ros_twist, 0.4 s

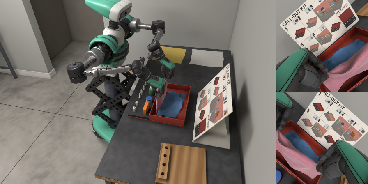R 452 -402 180, 2 10 -100, 98 17 3, 0, tips 16 35 124, 21 48 125, 3 45 125, -13 47 122, -27 49 109. L 475 -219 153, 1 -9 -100, -98 18 -2, 0, tips 17 -33 124, 23 -47 124, 5 -45 125, -13 -47 122, -28 -49 110. Base. Camera 645 -1361 975, -24 74 -63, 96 27 -5

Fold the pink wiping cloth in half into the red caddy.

right_twist: {linear: {x: 0.010, y: 0.006, z: -0.057}, angular: {x: 0.00, y: 0.00, z: 0.00}}
right_gripper: {position: 0.000}
right_thumb: {thumb_x: 0.000, thumb_y: 0.000, thumb_z: 0.000}
right_index: {index_x: 0.000, index_y: 0.000, index_z: 0.000}
right_middle: {middle_x: 0.000, middle_y: 0.000, middle_z: 0.000}
right_ring: {ring_x: 0.000, ring_y: 0.000, ring_z: 0.000}
right_little: {little_x: 0.000, little_y: 0.000, little_z: 0.000}
left_twist: {linear: {x: 0.027, y: 0.002, z: -0.069}, angular: {x: 0.00, y: 0.00, z: 0.00}}
left_gripper: {position: 0.000}
left_thumb: {thumb_x: 0.000, thumb_y: 0.000, thumb_z: 0.000}
left_index: {index_x: 0.000, index_y: 0.000, index_z: 0.000}
left_middle: {middle_x: 0.000, middle_y: 0.000, middle_z: 0.000}
left_ring: {ring_x: 0.000, ring_y: 0.000, ring_z: 0.000}
left_little: {little_x: 0.000, little_y: 0.000, little_z: 0.000}
cmd_vel: {linear: {x: 0.000, y: 0.000}, angular: {z: 0.000}}
